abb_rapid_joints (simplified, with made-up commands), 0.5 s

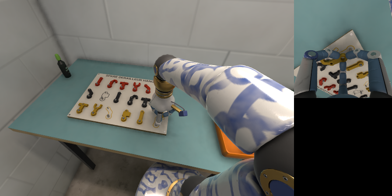R joints -11 -9 6 123 1 65 -87, 340 91 1033, 0 -1 -100, -24 97 -1, 17, tips 0 -17 131, 14 8 131, -15 8 131. Torso joints 486. Base. Camera 19 151 1509, 67 0 -74, -1 -100 0
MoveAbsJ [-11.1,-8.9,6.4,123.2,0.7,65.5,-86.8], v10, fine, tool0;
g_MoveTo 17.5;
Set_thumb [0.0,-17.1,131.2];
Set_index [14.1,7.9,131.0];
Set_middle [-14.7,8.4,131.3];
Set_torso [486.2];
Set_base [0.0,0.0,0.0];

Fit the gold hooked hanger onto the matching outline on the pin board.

MoveAbsJ [-13.1,-9.3,8.4,126.9,1.6,62.4,-87.0], v80, fine, tool0;
g_MoveTo 2.8;
Set_thumb [0.0,-9.4,126.4];
Set_index [3.7,1.9,123.5];
Set_middle [-3.1,1.0,122.9];
Set_base [-0.1,-0.1,0.0];
